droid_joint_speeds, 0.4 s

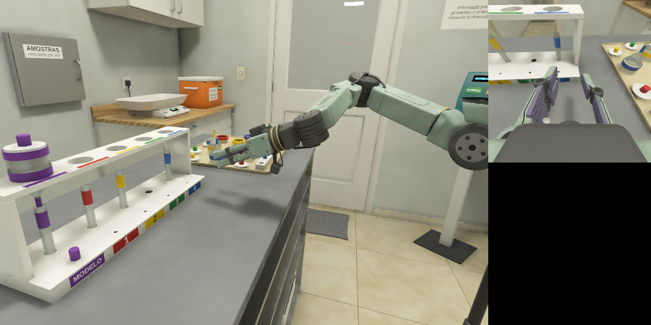R joints 24 107 -95 121 -145 77 -82, 781 296 111, 89 21 -40, 23 -97 0, 42. Torso joints 618. Base. Camera 301 870 343, 56 -77 -32, -81 -59 2

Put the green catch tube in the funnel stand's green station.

[0.65, 0.06, 0.11, 0.33, 0.01, -0.15, -0.03, 0.65, -0.002, 0.000, 0.000, 0.000]
